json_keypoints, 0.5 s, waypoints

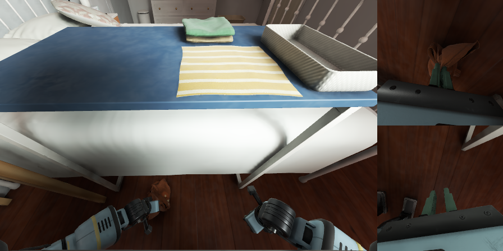R 330 -263 299, 5 -1 -100, 49 -87 3, 20. L 386 183 131, 20 -19 -96, -14 97 -22, 4. Base. Head 0 52. Camera 299 0 960, 62 0 -78, 0 -100 0
{"right": {"points": [323.6, -262.0, 418.3, 320.1, -245.6, 297.9, 339.7, -280.3, 299.2]}, "left": {"points": [361.6, 205.8, 246.0, 384.3, 194.3, 128.1, 387.5, 171.3, 133.4]}, "base": [0.0, 0.0, 0.000], "head": [0.000, 0.900]}

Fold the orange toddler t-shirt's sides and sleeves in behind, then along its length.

{"right": {"points": [324.5, -262.4, 472.0, 320.9, -246.0, 351.5, 340.5, -280.8, 352.8]}, "left": {"points": [363.3, 205.6, 300.3, 386.5, 194.3, 182.5, 389.7, 171.0, 187.8]}, "base": [0.0, -0.2, 0.000]}
